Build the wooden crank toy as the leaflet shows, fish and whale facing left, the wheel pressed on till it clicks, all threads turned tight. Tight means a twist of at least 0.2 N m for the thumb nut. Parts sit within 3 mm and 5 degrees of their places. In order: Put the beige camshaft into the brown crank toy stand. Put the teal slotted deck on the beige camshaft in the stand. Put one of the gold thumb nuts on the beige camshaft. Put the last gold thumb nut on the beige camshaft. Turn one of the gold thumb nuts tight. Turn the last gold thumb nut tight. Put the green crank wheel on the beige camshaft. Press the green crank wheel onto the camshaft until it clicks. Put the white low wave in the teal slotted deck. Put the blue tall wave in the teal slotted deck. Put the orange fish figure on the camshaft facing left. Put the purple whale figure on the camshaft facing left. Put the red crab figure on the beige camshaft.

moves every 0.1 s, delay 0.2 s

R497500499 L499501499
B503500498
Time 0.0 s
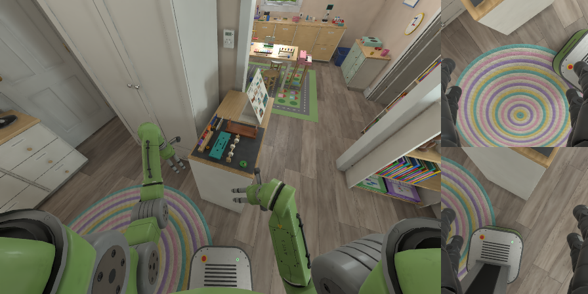C552 R530651309492591542599502516126t518426647i518574647m482574647r482426647e549635220 L435666361513598514556504417126t518574647i518426647m482426647r482574647e437630281

B509500494
B518500487
B527500481
B535501476
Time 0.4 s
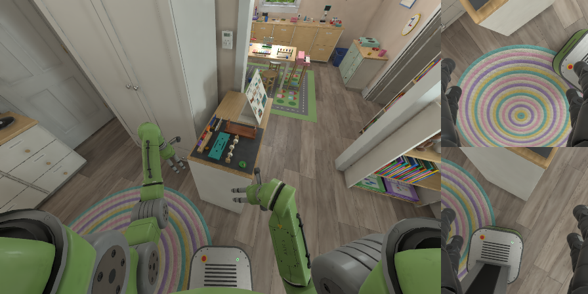C551 R530651310491590542599502516126t518426647i518574647m482574647r482426647e549635221 L435666362513598514556504417126t518574647i518426647m482426647r482574647e437630281

B542500471
B548500466
B552500464
B555500462
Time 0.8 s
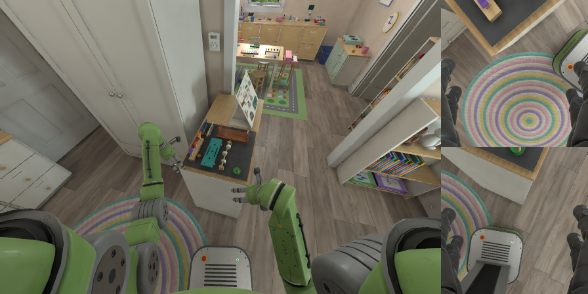C551 R530651309492591542599502516126t518426647i518574647m482574647r482426647e549635219 L435666362513598514556504417126t518574647i518426647m482426647r482574647e436630278

B556499461
B555499462
B552499463
B549500466
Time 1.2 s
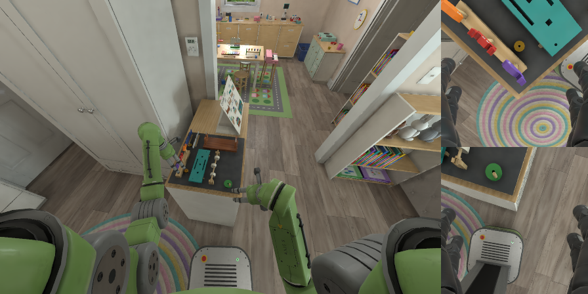C552 R530652309491591541599502516126t518426647i518574647m482574647r482426647e550635218 L435666361513598514556504417126t518574647i518426647m482426647r482574647e436630277

B544501470
B537501474
R502499492 B529500479
B521500485
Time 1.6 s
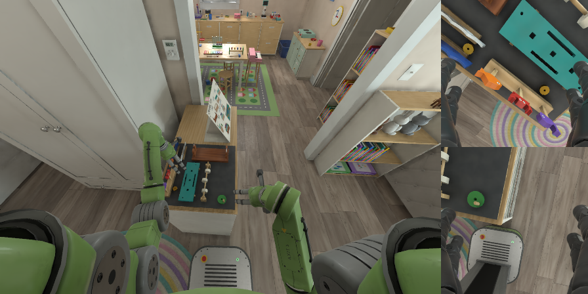C552 R533651305492591541599502516126t518426647i518574647m482574647r482426647e553634210 L438666357513598513556504417126t518574647i518426647m482426647r482574647e441629271

B512500491
L496501499
hold
hold
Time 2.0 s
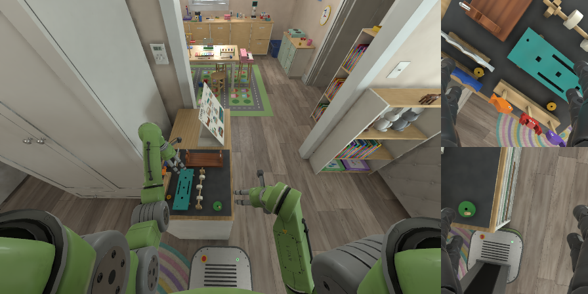C552 R532651305491591541599502516126t518426647i518574647m482574647r482426647e551634212 L438666358513598514556504417126t518574647i518426647m482426647r482574647e440629274

hold
hold
hold
hold
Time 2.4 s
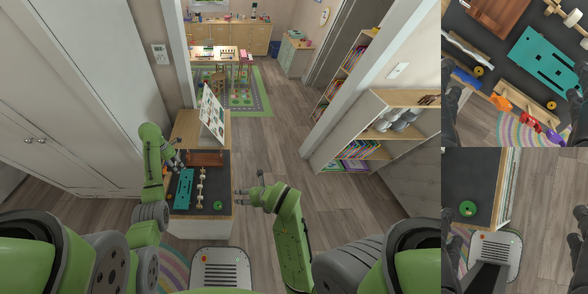C552 R533651306491591541599502516126t518426647i518574647m482574647r482426647e552634215 L438666359513598514556504417126t518574647i518426647m482426647r482574647e441629277

hold
hold
hold
L499499498
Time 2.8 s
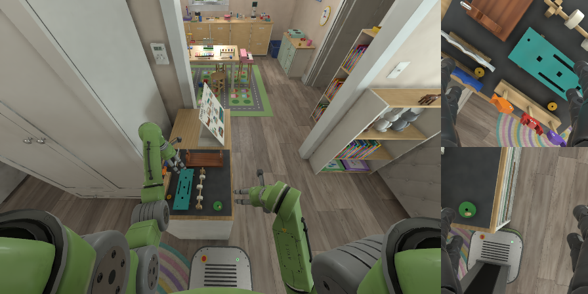C552 R533651306491591541599502516126t518426647i518574647m482574647r482426647e552634214 L438666358513598514556504417126t518574647i518426647m482426647r482574647e440629276

R498503499
R498507499e494509505 Le502502508
R498511499e494514506 Le502505509
R498514499e494516505 Le501507510
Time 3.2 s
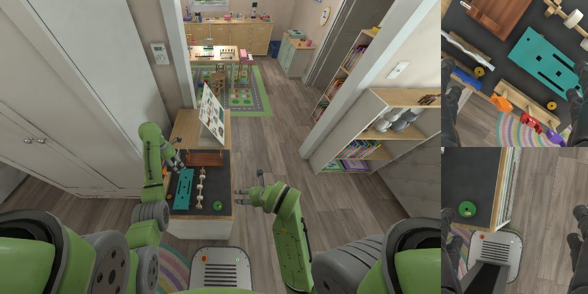C552 R533652306491591541599502516126t518426647i518574647m482574647r482426647e552634214 L438665359513598514556504417126t518574647i518426647m482426647r482574647e440629276

R498516498e494517505 Le501506510
R498519498e494518504 Le501505510
R498519498e494517503 Le501504509
R498517498e494515503 Le501504509
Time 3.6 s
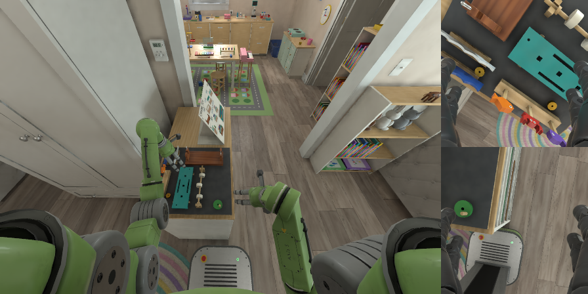C552 R533652306491591541599502516126t518426647i518574647m482574647r482426647e552634214 L438660359513598514556504417126t518574647i518426647m482426647r482574647e440627277

R498513499e494513505 Le501504509
R498510499e494511505 Le501503509
R498508498e494510505 Le501501508
R497507498e494509505 Le502501508
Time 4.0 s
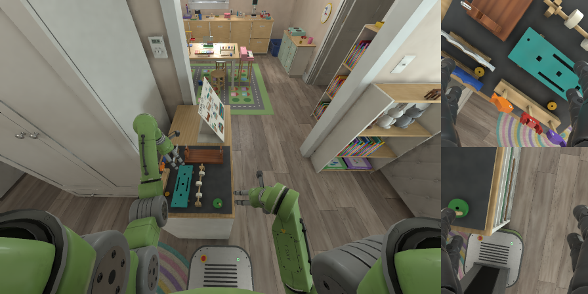C552 R533654306491591541599502516126t518426647i518574647m482574647r482426647e552635214 L438655359513598514556504417126t518574647i518426647m482426647r482574647e440625279

R497506498e494508505 Le502501508
R498506499e494507505 Le502501507
R498505499e494506505 Le502500507
R498505498e494505505 Le502500507
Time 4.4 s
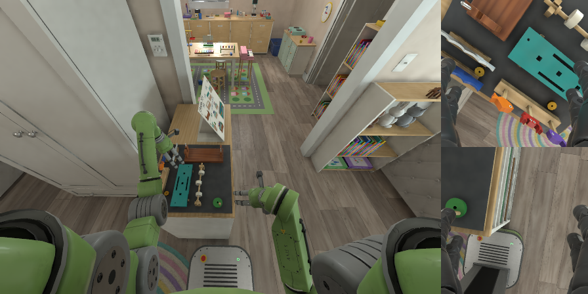C552 R533654306491591541599502516126t518426647i518574647m482574647r482426647e552636214 L438652359513598514556504417126t518574647i518426647m482426647r482574647e440623279

R498504498e494505504 Le502500507
R498503499e494509507
R498505499e494511508
R498508498e494510506
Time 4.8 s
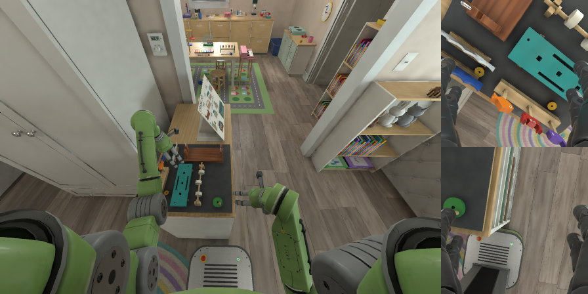C552 R533654306491591541599502516126t518426647i518574647m482574647r482426647e552637214 L438651359513598514556504417126t518574647i518426647m482426647r482574647e440622279

R498508498e495508505
R497506499e495507505
R497504499e495505505 L499501498
R498503498e494504505
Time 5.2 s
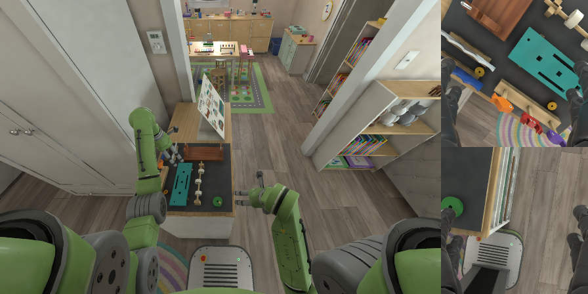C552 R533654306491591541599502516126t518426647i518574647m482574647r482426647e552637214 L438648359513598514556504417126t518574647i518426647m482426647r482574647e440620280

R498503498e494505505
R498503499
hold
hold
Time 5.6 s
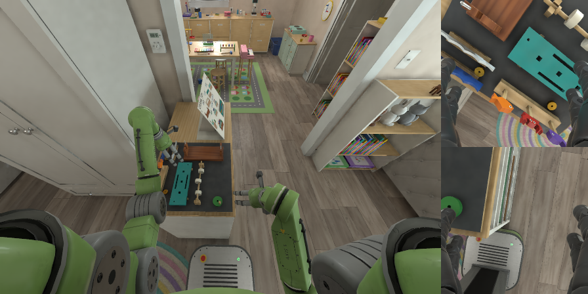C552 R533654306491591541599502516126t518426647i518574647m482574647r482426647e552638214 L438648359513598514556504417126t518574647i518426647m482426647r482574647e440620280

R498501498
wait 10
R497500502499506503500t500505500i500495500m500495500r500505500 L502502495501507500500t500495500i500505500m500505500r500495500
R496500507498514506500t500510500i500490500m500490500r500510500 L506504492503515501500t500489500i500511500m500511500r500489500e505503499
R494500511497521509500t500511500i500489500m500489500r500511500 L509506489505523502500t500488500i500512500m500512500r500488500e506504494
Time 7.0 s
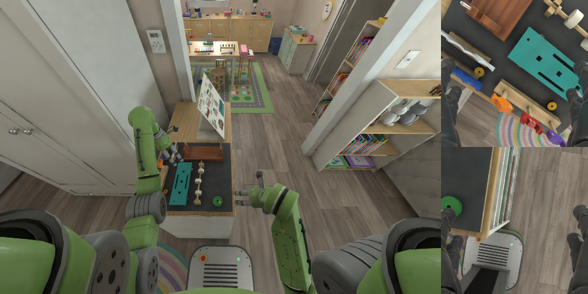C552 R533655306491591541599502516126t518426647i518574647m482574647r482426647e552638214 L438648359513598514556504417126t518574647i518426647m482426647r482574647e440620280

R493500514497526512500t500510500i500490500m500490500r500510500 L511508487506529502500t500490500i500511500m500511500r500489500e507503490
R492500516496530514500i500496500m500496500r500504500 L514510485507534502500t500494500i500511500m500511500r500489500e507505488
R492500517496533514500t500502500i500497500m500497500r500503500 L515511484507536503500t500495500i500511500m500511500r500489500e507508487
R492500518496534515500t500502501i500488501m500488501r500512501e494505520 L515511484508537504500t500495500i500511500m500511500r500489500e507513490
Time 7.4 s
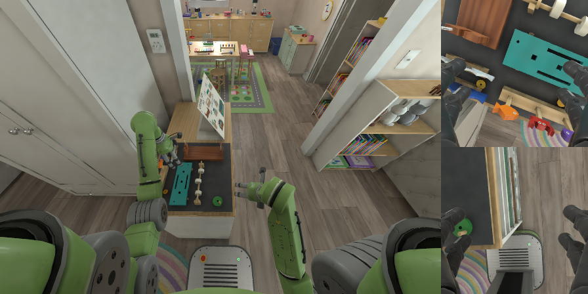C552 R531655311491591540598515487107t518438647i518561647m482562647r482439647e550640221 L442650355515598515527511404106t518561647i518439647m482439647r482561647e442622275

R492500519495534515500t500497500i500499500m500499500r500501500e492504530 L515511484508538503500t500494500i500511500m500511500r500489500e504508498
R492499519495534515500t500500499i500498500m500498500r500502500e494503523 L515511483509538503500t500493500i500511500m500511500r500489500e505516491
R492499518495534514500t500501499i500504499m500504499r500496499 L515512483510537504500t500492500i500511500m500511500r500489500
R492499518495534514500 L515510484510537504500t500491500i500512500m500512500r500488500
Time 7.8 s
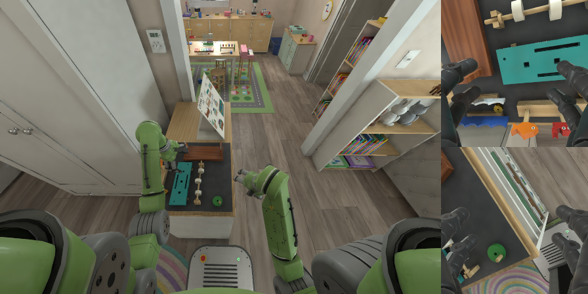C552 R529654319490592539573533441097t518441648i518554648m482554648r482446648e547641232 L449654349519597517471522407086t518554647i518452647m482452647r482548647e444626267

R492499518495534514500 L515510484509537504500t500491500i500510500m500510500r500490500
R492500518495534514500 L515511484510536504500t500491500i500505500m500505500r500495500
R492500519495534514500i500501500m500501500r500499500 L515511484511535505500t500490500i500503500m500503500r500497500
R492499519495534514500 L513510486510533505500t500498499i500505499m500505499r500495499
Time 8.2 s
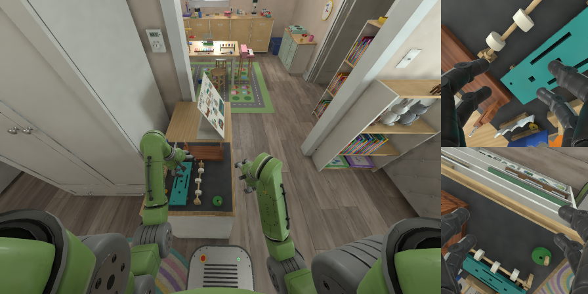C552 R526653328490593536526538411099t518442647i518557647m482557647r482443647e545640243 L457658342524595520426531441062t518543647i518466647m482466647r482534647e446633260

R493499518495535513500 L511509487508528504500t500488498i500521495m500521495r500479495
R493499518495535513500 L508507490506521502500t500496500i500501500m500501500r500499500
R492499518495534513500 L505505493505515501500t500490499i500508498m500508498r500492498
R492499518495534513500 L502503496503508501500t500501501i500490502m500490502r500510502
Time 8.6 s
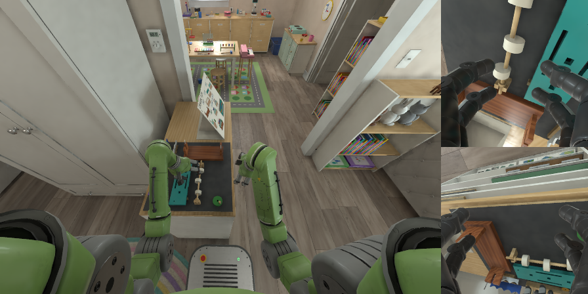C552 R523653336489593535471530409100t518442647i518558647m482558647r482442647e542641253 L463662336527594522405530487045t518535646i518474646m482474646r482526646e447638253

R492499517495534512500
R493499516495531511500
R494499513496526510500
R496499510497520507500
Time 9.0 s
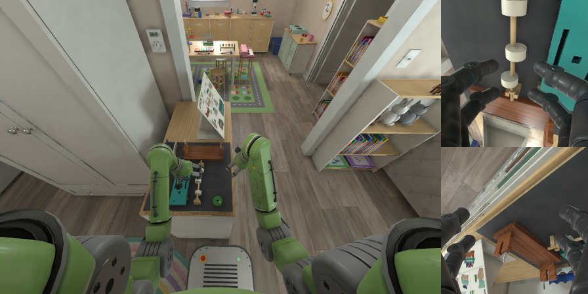C552 R520653345488594533425513436100t518442647i518558647m482558647r482442647e540640262 L465663335528593522404528502041t518530647i518473646m482473646r482527646e447640250

R497499506498514505500
R498499502499508503500
hold
hold
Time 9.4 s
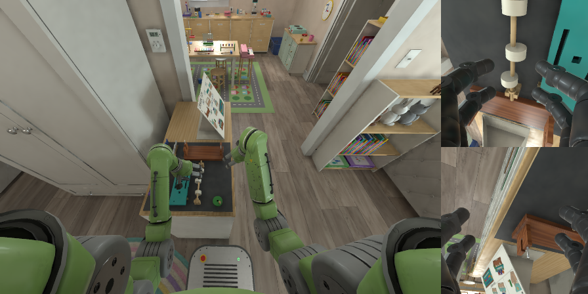C552 R519653350488594532407501462100t518442647i518558647m482558647r482442647e539639267 L465663335528593522404529502045t518531647i518470647m482470647r482530647e447640250

hold
hold
R498499498 L498500498
R497499497 L497501497
hold
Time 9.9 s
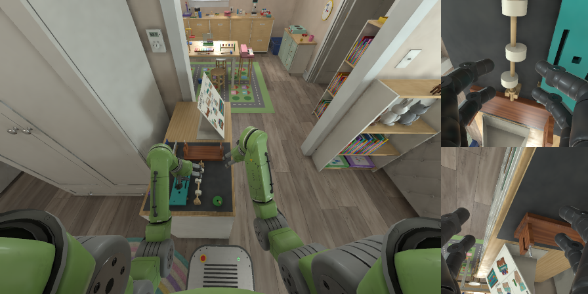C552 R519653350487594532407500464100t518442647i518558647m482558647r482442647e539639268 L465663335528593522404529502045t518531647i518470647m482470647r482530647e447640250

hold
L499500499
R499500499
L500505500
L503514503
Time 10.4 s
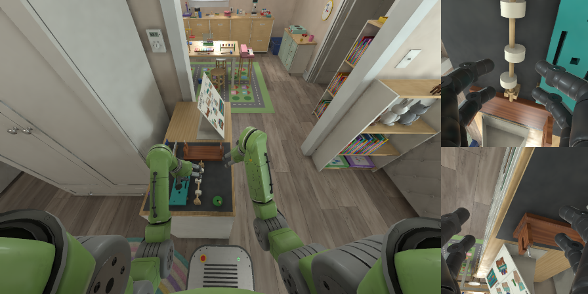C552 R518653350488594532407500464100t518442647i518558647m482558647r482442647e539639268 L464663334528593522404529502045t518531647i518470647m482470647r482530647e447640250

L505521505
L506525505
L506523504
L504519503
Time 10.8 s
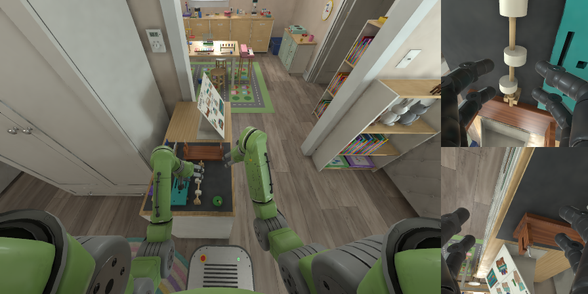C552 R518653350488594532407500464100t518442647i518558647m482558647r482442647e539639268 L466668336528593522404529502045t518531647i518470647m482470647r482530647e447641250

L502513501
L501506499
hold
hold
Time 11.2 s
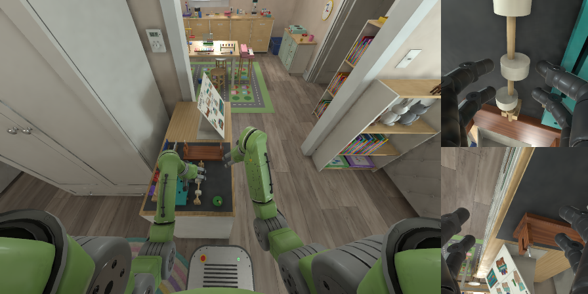C552 R518653350488594532407500464100t518442647i518558647m482558647r482442647e539639267 L468676338528593522404529502045t518531647i518470647m482470647r482530647e447643249

hold
Lt500494500i500505500m500505500r500494500
Lt500489500i500510500m500510500r500490500
Lt500495499i500507499m500507499r500493499
Lt500499500i500501500m500501500r500499500
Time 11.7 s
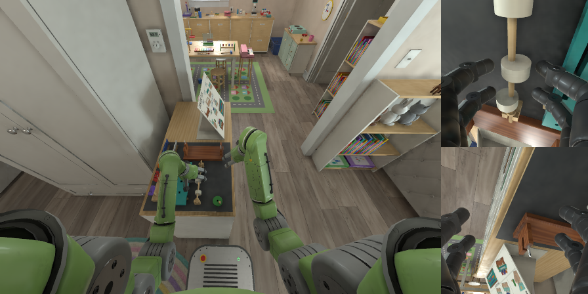C552 R518653350487594532407500464100t518442647i518558647m482558647r482442647e539639268 L469677338528593522404529502043t518530647i518470647m482470647r482529647e447643249

Lt500499500i500503500m500503500r500497500
Lt500493498i500508498m500508498r500492498
Lt500486496i500518494m500518494r500482494
Lt500482493i500524490m500523490r500477490
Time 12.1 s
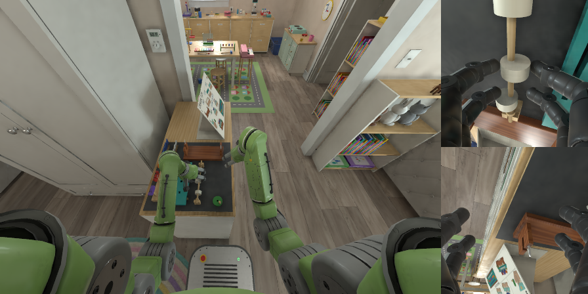C552 R518653350487594532407500464100t518442647i518558647m482558647r482442647e539639268 L469677338528593522404529502031t518524647i518476646m482476646r482523646e447643249

L498496499m500517493r500483493
L498487499t500484494i500523491m500508497r500492497
L499482499t500486496i500520493m500503500r500497500
L499481499t500488497i500517495m500501501r500499501
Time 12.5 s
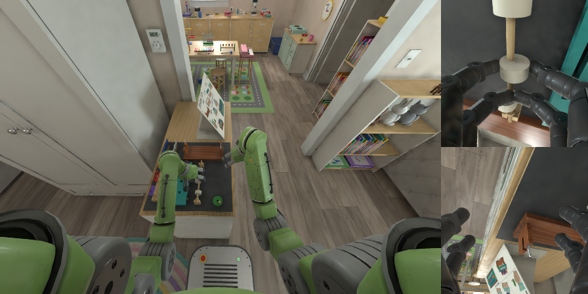C552 R518653350487594532407500464100t518442647i518558647m482558647r482442647e539639268 L469676338528593522404529502026t518520646i518479646m482494640r482506640e447643249

L499486499t500490497i500515496m500499501r500501501
Lt500493498i500511497m500496502r500504502
Lt500495498i500509498m500494502r500506502
Lt500496499i500507499m500493503r500507503
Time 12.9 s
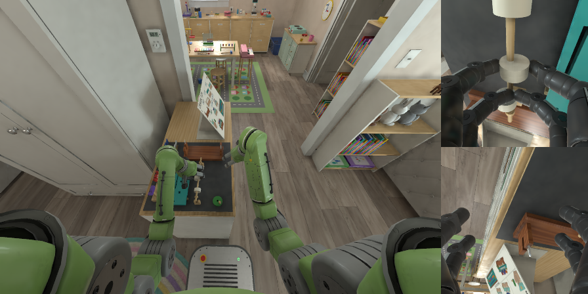C552 R518653350487594532407500464100t518442647i518558647m482558647r482442647e539639268 L469668338528593522404528502026t518520647i518478646m482493642r482507642e448641251

Lt500496499i500506499m500493502r500507502
L499496502499498500500t500497500i500504499m500494502r500506502
L499490507497493501500t500498499m500495501r500505501
L499483513496486501500i500503499
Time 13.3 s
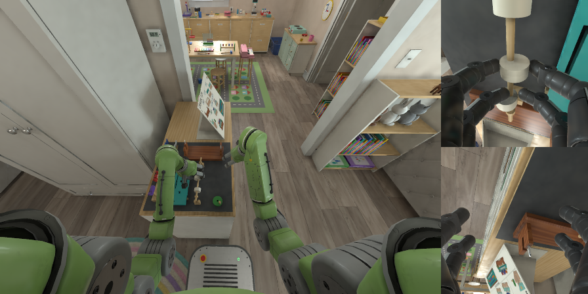C552 R518653350487594532407500464100t518442647i518558647m482558647r482442647e539639268 L469668338528593522404529502028t518521647i518478647m482486645r482514645e448641251

L499477518495480502500
L500476524494475503500t500496499i500506499m500501500r500499500
L501479529493469504500t500492498i500511497m500507498r500493498
L501485532494465504500t500489497i500516495m500512496r500488496
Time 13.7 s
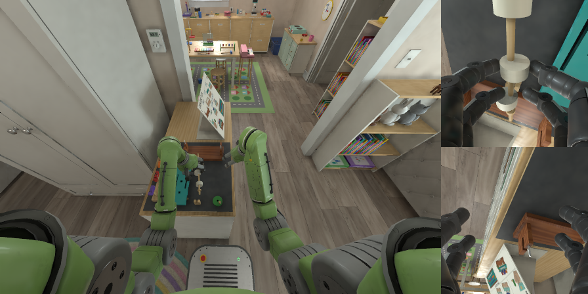C552 R518653350488594532407500464100t518442647i518558647m482558647r482442647e539639268 L469661344522595521405526482029t518522647i518477647m482481646r482518646e449637260

L500491533496464505500
L500496533498463505500t500492498i500512496m500502499r500498499e516483540
L500498533500463505500t500494498i500509497m500496501r500504501e517484538
L500499533502464505500t500496499i500507498m500493503r500507503e517482537
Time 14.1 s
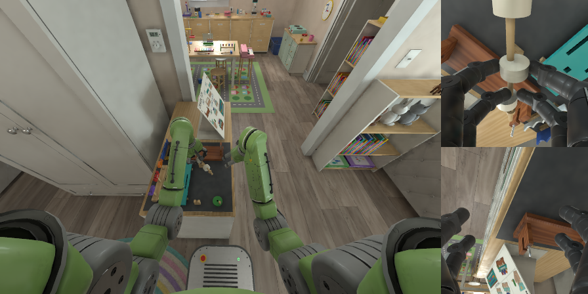C552 R518653350488594532407500464100t518442647i518558647m482558647r482442647e539639267 L469655358505598519425516436026t518521647i518478647m482491643r482509643e453627275

L500500533503464505500t500497499i500506498m500493502r500507502e518480537
L500502530504467505500i500505499m500494502r500506502
L500503525505472505500t500497499i500504499
L500509517505480504500
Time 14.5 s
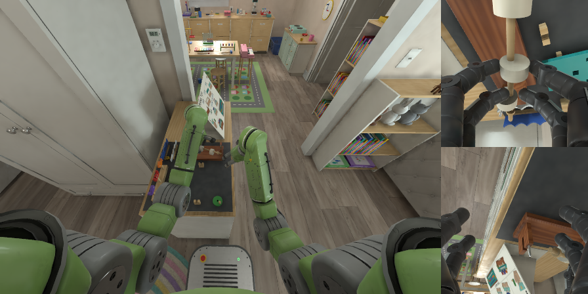C552 R518652350488594532407500464100t518442647i518558647m482558647r482442647e539639268 L469654373487598517468512406028t518522647i518478647m482486645r482514645e459619289

L499516507504489502500t500495499i500507498m500501500r500499500
L498517500i500508497m500503499r500498499
Lt500495498r500497499
Li500507498m500501499r500499499
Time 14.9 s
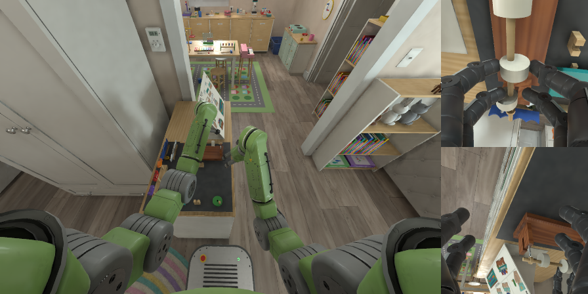C552 R518652349488594532407500464100t518442647i518558647m482558647r482442647e538638267 L469657381476596516498516401028t518522647i518478647m482482646r482517646e462615296

Li500505498m500499500r500501500
Li500507498m500501500r500499500
Lt500492498i500512497m500505499r500495499
Lt500490497i500516495m500508497r500491497
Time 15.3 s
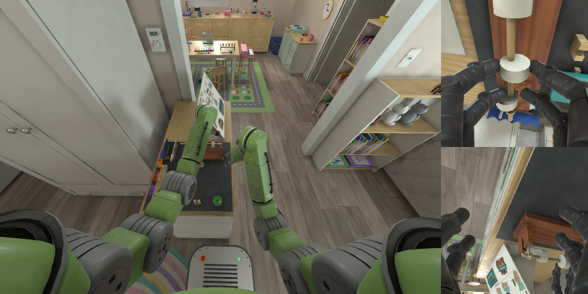C552 R518652349487594532407500464100t518442647i518558647m482558647r482442647e539638268 L469659381476596517498517401028t518522647i518478646m482484645r482515645e462616296

L499500497
Lt500491497i500512496m500502499r500498499
Lt500493498i500509497m500496501r500504501
Lt500495499i500507498m500494503r500507503
